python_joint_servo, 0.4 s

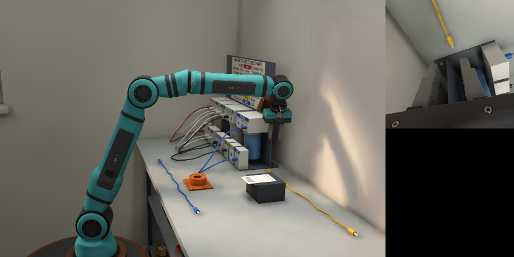R joints 15 17 76 15 87 -94, 820 -149 188, 6 25 -97, -98 20 -1, 30. Camera -33 -1621 623, 30 92 -24, 95 -31 0
arm.servo_j([0.267, 0.301, 1.325, 0.256, 1.523, -1.646])
arm.gripper.move(0.030)

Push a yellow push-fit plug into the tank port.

arm.servo_j([0.272, 0.331, 1.351, 0.227, 1.493, -1.755])
